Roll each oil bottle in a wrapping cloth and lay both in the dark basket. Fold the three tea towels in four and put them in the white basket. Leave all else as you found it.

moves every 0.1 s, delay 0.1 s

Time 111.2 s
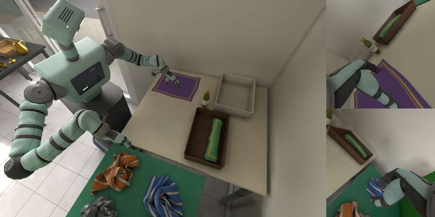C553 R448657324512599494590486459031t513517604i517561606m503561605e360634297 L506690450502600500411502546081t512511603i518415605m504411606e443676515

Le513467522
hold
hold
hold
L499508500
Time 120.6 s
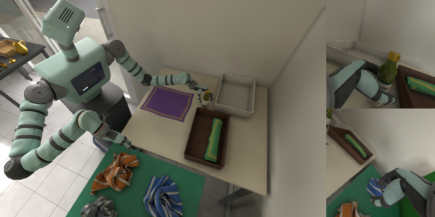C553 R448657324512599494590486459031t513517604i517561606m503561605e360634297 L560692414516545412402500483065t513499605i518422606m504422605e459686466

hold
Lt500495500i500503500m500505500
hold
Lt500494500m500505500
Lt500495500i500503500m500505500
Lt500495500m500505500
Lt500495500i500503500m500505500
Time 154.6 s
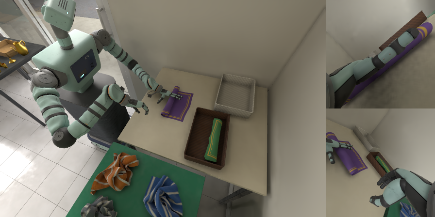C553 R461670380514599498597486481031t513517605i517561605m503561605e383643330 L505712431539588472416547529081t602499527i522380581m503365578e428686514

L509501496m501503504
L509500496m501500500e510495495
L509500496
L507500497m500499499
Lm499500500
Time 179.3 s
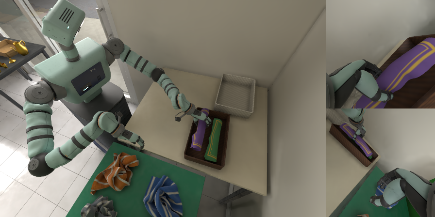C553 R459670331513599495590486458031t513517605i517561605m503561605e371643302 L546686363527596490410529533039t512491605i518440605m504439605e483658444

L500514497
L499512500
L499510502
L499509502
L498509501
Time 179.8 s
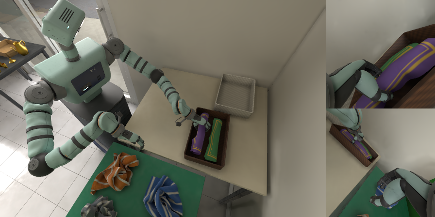C553 R459670331513599495590486458031t513517605i517561605m503561605e371643302 L546694362528596490410530533039t512491605i518440605m504439605e482659442

L498508500
L499507500
L499506501
hold
hold
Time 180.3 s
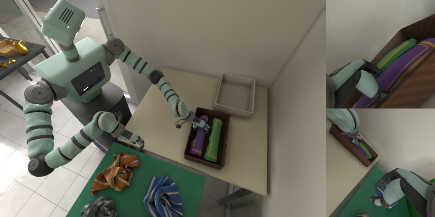C553 R459670331513599495590486458031t513517605i517561605m503561605e371643302 L546700361528596490410529533039t512491605i518440605m504439605e481660442

L499498501
L499498501
hold
hold
hold
hold
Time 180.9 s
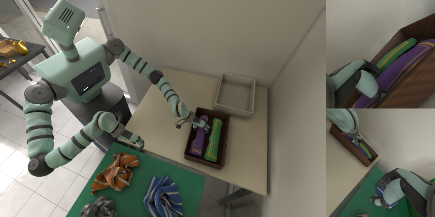C553 R459670331513599495590486458031t513517605i517561605m503561605e371643302 L546700361528596490410530533039t512491605i518440605m504439605e480660442

hold
Lt501484498i499507498m500502499
L499497501t500497500i499494500m500492500
Lt500505500i500486500m500486500
Lt500507500i500485500m500486500
hold
L499498501i500496500m500497500
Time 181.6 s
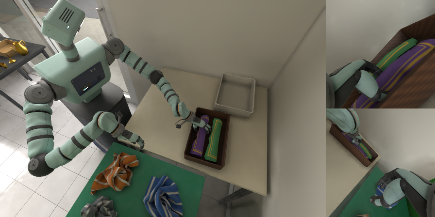C553 R459670331513599495590486458031t513517605i517561605m503561605e371643302 L546699361528596490410530533054t512494605i518428606m504427605e481660442

Lt500501500
Li500501500
L499497501
L498493501
L498488501
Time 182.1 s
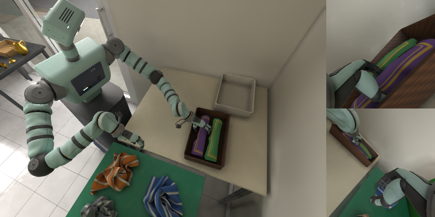C553 R459670331513599495590486458031t513517605i517561605m503561605e371643302 L546699361528596490410530533060t512497605i518424606m504424605e481660442

L498482502
L498476502
L497473501
L497472501e506491500
L497474502e506490501
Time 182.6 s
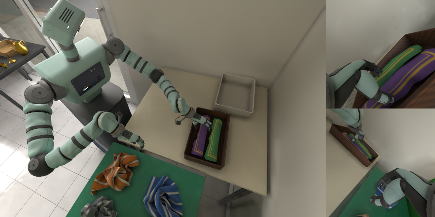C553 R459670331513599495590486458031t513517605i517561605m503561605e371643302 L545689362528596490410530533060t512497605i518425606m504424605e482659443

L496477502
L494480504500502501500
L492483506501504501500
L487485509501504502500
L482486512501504502500
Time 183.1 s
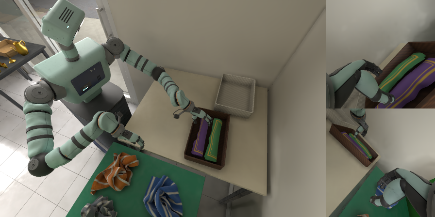C553 R459670331513599495590486458031t513517605i517561605m503561605e371643302 L543678363527596489411529536060t512497605i518425606m504424605e484656446

L478486515501504502500
L474487518501504502500
L470488521501504502500
L467488523501504502500e498509520
L463489524501503502500e496510521
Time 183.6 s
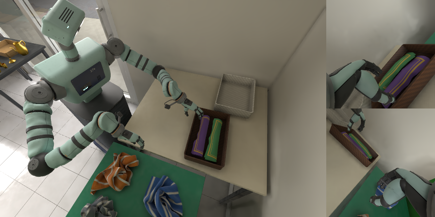C553 R459670331513599495590486458031t513517605i517561605m503561605e371643302 L530671372523597489413525543060t512497605i518425606m504424605e484661455

L461491526501503502500
L459492528501504502500
L460494527502504502500
L475496517
L491498506
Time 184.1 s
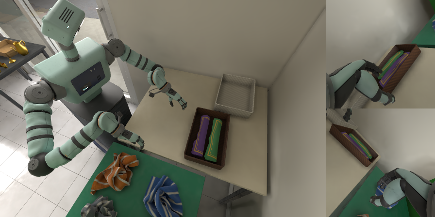C553 R459670331513599495590486458031t513517605i517561605m503561605e371643302 L510667386519597489416522549060t512497605i518425606m504424605e480667467

hold
L500499500500500501500
hold
hold
hold
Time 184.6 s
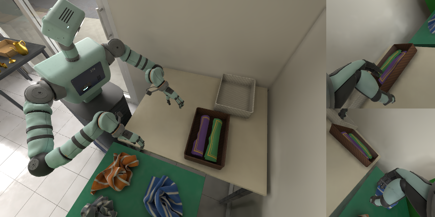C553 R459670331513599495590486458031t513517605i517561605m503561605e371643302 L508667388518598489416521550060t512497605i518425606m504424605e479668468

hold
R504502488501507500500t500498500i500501500m500502500
R509505476501515501500
R510506473501517501500i500501500m500501500
R509507474501517501500
R508508475501517501500
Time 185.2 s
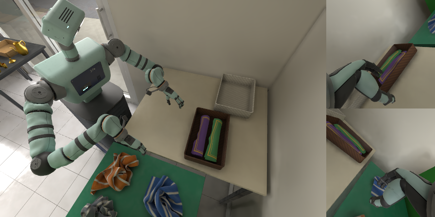C553 R462672323511599494581488443034t513516605i518562606m503563605e374643303 L508667388518598489416521550060t512497605i518425606m504424605e480668468

R508508477501517501500
R508509478501518500500
R508510480501518500500
R507510481501517501500
R506510482501517501500
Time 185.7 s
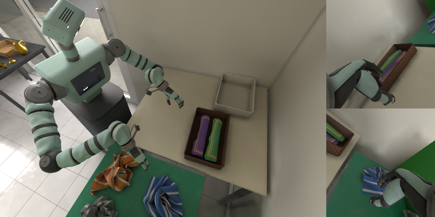C553 R467678310507600494558491419034t513516605i518562606m503563605e380645306 L508667388518598489416521550060t512497605i518425606m504424605e480668468

R505511484501517501500
R505511486501517501500
R505512487500517500500
R505512488500517500500
R504512490501517501500
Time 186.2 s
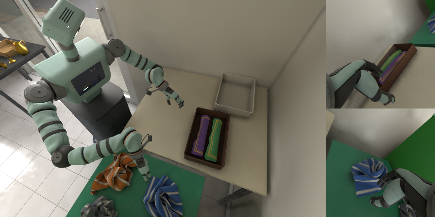C553 R471685301503600495529495405034t513516605i518562606m503563605e388648311 L508667388518598489416521550060t512497605i518425606m504424605e480668468

R503512492501517501500
R502513493501517500500
R501513495501516500500
R501515496500509501500
R501517497500503500500e508500507
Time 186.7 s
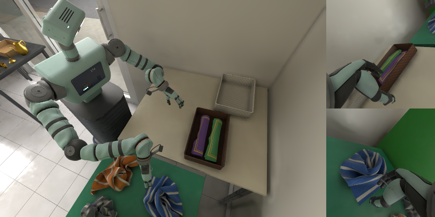C553 R473693296500600497497497400034t513516605i518562606m503563605e397649319 L508667388518598489416521550060t512497605i518425606m504424605e479668468

R500517498e504500504 L498498500
R499515498
R499510500
R499506501
R499505501
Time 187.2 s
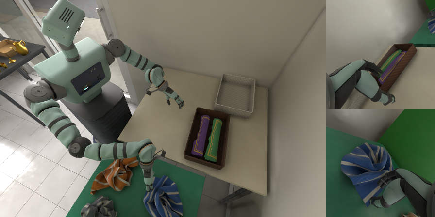C553 R474702295500600497495497400034t513516605i518562606m503563605e399650322 L508667388518598489416521550060t512497605i518425606m504424605e479668468

R498504501
R498502501
hold
R498500500
hold
hold
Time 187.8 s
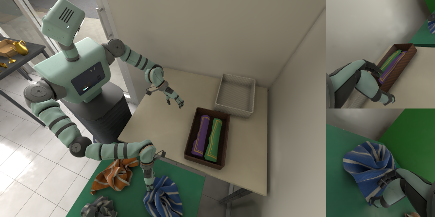C553 R474705295500600498495498400034t513516605i518562606m503563605e399651322 L508667388518598489416521550060t512497605i518425606m504424605e479668468

Rt500506500i500494500m500495500
R499500499
Rt500506500i500494500m500494500
R498500499t500506500i500494500m500494500
R498500498t500506500i500494500m500494500
Rt500506500i500494500m500494500
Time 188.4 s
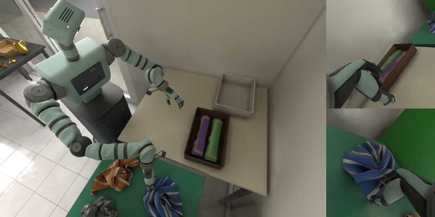C553 R474704295500600498495498400022t513521605i517555606m503556606e400651323 L508667388518598489416521550060t512497605i518425606m504424605e479668468

R498500498t500506500i500494500m500494500
Rt500507500i500494500m500494500
R498500498t500507499i500493499m500494499
Rt500507499i500493499m500494499
R498500499t500507499i500494499m500495500
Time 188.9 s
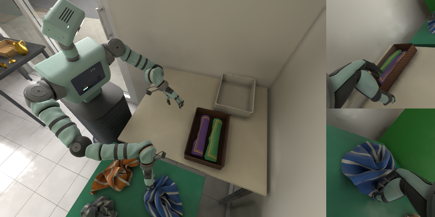C553 R474704294500600498495498400005t513529605i518546606m503547605e400651322 L508667388518598489416521550060t512497605i518425606m504424605e479668468

R498499499i500495499m500495500
R498499498t500501500i500495499m500495500
Rt500504499i500498499m500499499
Rt502520493i499489496m501494497
Rt504534484i497480490m501490494
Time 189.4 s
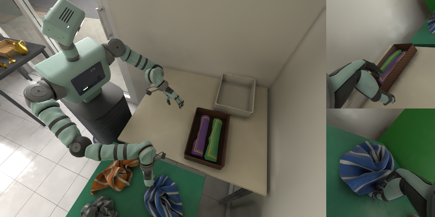C553 R473704293500600498495498400000t513529606i518542605m503542606e400650322 L508667388518598489416521550060t512497605i518425606m504424605e479668468

Rt506542474i496475484m501486491
Rt506542474m501485491
Ri496474484
hold
hold
hold
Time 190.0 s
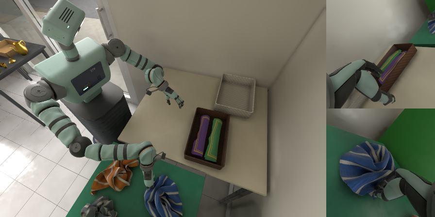C553 R473704293500600497495497400000t513531605i518542606m503542606e400650322 L508667388518598489416521550060t512497605i518425606m504424605e479668468

R498496500
R498491500
R499487500
R499485501499499500500
R499483502498497500500
R498482501496495500500
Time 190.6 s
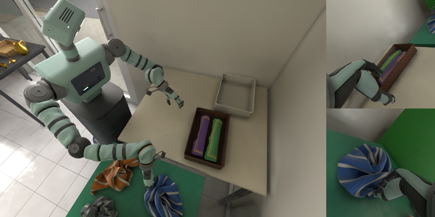C553 R474700293500600497495497400000t513531605i518542606m503542606e399649321 L508667388518598489416521550060t512497605i518425606m504424605e479668468

R498480501495494500500
R498479501495493500500
R498477501495493500500
R499475501496493500500
R499472501496493500500e496489491
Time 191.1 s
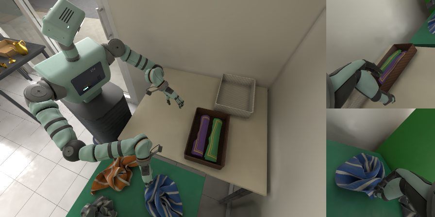C553 R473690293501599488507488401000t513531605i518542606m503542606e395648317 L508667388518598489416521550060t512497605i518425606m504424605e479668468

R499473501496494499500e497488491
R499482501497496499500
R498493501499499500500
hold
hold
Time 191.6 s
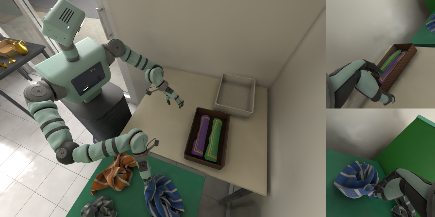C553 R473680293503598483516482403000t513531605i518543606m503542606e393644313 L508667388518598489416521550060t512497605i518425606m504424605e480668467

hold
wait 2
R501483500496496499500
R502468500492493497500
R502463501491492497500
R501464501492492497500
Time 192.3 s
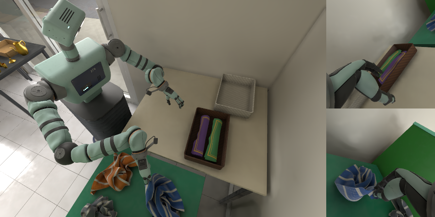C553 R474673293506597477520477405000t513531605i518543606m503542606e392642312 L508667387518598489416521550060t512497605i518425606m504424605e480668467

R501465501492492497500
R501465501491492497500e496484493
R500465501491492497500e495483492
R499465502491492497500e495485493
R499466502492492497500e495486494
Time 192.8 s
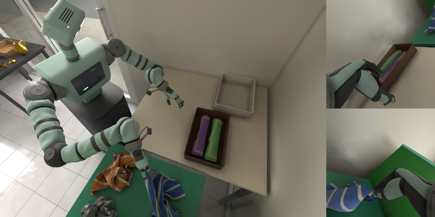C553 R476654292516592463533460414000t513531605i518543606m503542606e389634307 L508667388518598489416521550060t512497605i518425606m504424605e480668468

R499466502492492497500e494485494
R498466503492492496500e492486493
R498467504492491494500e490487493
R498467505492490494500e490487493
R498467507493491494500e490487494
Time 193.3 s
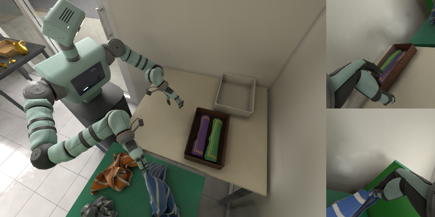C553 R476636294529583453542445428000t513532605i518542606m503542606e384626303 L508667388518598489416521550060t512497605i518425606m504424605e479668468

R498467509493491494500
R498466510493491493500
R498468511493491493500
R498468512492490494500
R498468514492490494500e493487497
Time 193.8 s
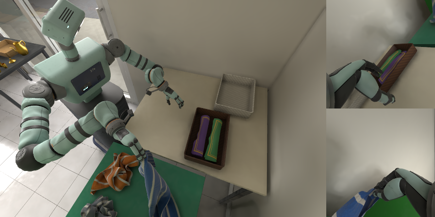C553 R476618298547572449546431444000t513532605i518542606m503542606e379620300 L508667388518598489416521550060t512497605i518425606m504424605e479668468

R498468515493491494500e493487497
R497469515493491494500e493489498
R497470514493491494500e493490498
R497481509496494496500
hold
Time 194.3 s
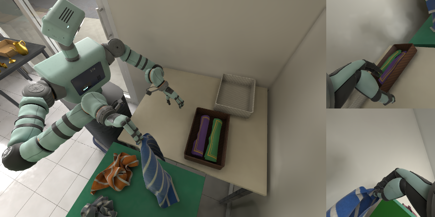C553 R476601306563559449546419463000t513532605i518542606m503541605e375613299 L508667387518598489416521550060t512497605i518425606m504424605e479668468

R500498501
hold
hold
hold
B496500505
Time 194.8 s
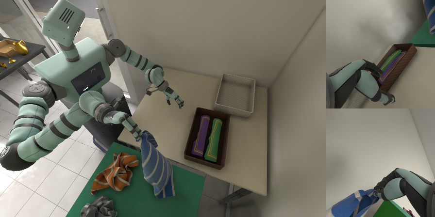C553 R476600306565558450546418465000t513532605i518542606m503541605e375613299 L508667387518598489416521550060t512497605i518425606m504424605e480668467

B484501518
B469502536
R494494507499500499500 B456503550
B450503557
B451502557
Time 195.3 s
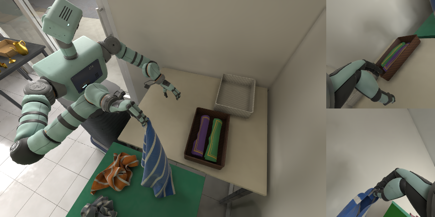C553 R479600325569558457549418470000t513532605i518542606m503541605e378612308 L502667409519598491411521541060t512497605i518425606m504424605e466668486

B459502548
B472502533
B488501514
hold
hold
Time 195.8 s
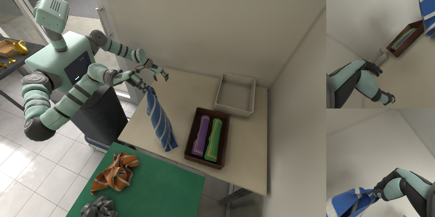C553 R477599356575557467552418478000t513532605i518542606m503541605e382613323 L488667442521598494406521528060t512497605i518425606m504424605e442668512

hold
hold
hold
R497497501
hold
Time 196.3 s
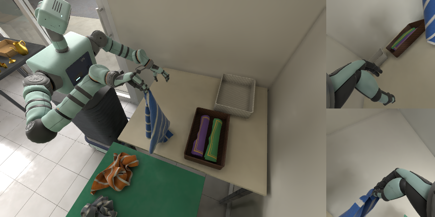C553 R478599355575557467552418477000t513532605i518542606m503541605e382613322 L489667441520598494406521528060t512497605i518425606m504424605e443668511

hold
hold
hold
hold
hold
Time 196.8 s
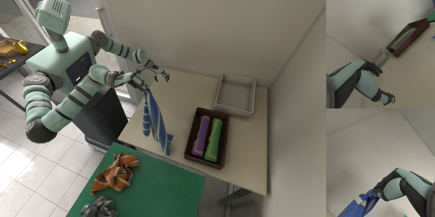C553 R478600354575557467553418477000t513532605i518542606m503541605e382613322 L489667441520598494406521528060t512497605i518425606m504424605e443668511

hold
hold
hold
hold
hold
